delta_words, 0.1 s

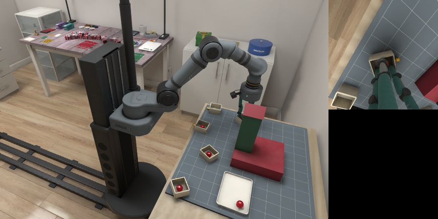R 417 764 927, 0 100 0, 80 0 -59, 29. Base. Camera 804, 0 61 79, 100 0 0

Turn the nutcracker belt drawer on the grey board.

R up 3 open 5
